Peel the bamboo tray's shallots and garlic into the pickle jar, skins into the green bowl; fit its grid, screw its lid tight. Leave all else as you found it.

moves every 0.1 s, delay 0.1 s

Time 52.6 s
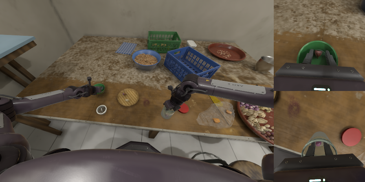C553 R557649327496599510594501534028e616552281 L416661387504569572600500495041e384568281 E505552

hold
R500498499 L501497499
R500491499 L501491498
R501482498 L500483498
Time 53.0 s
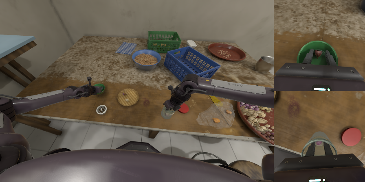C553 R557649327496599510594500534028e616552281 L416661387504569572600500495041e384568281 E505552

R501472496 L500475497
R502465496 L503470495499499500500
R502462496e502479495 L512471494497495498500
R501461497502500501500e501472493 L523477493494489495500
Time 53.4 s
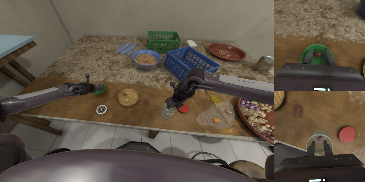C553 R557637326496599510594500534028e618548278 L416651385503569572600500496041e381563278 E505552

R497457505509495505500 L537486491490482491500
R492454514517490511500 L549493490487476489500
R486457524524486515500 L555497488487473489500e536509544
R481463532528484518500 L556497488488471490500e546510547
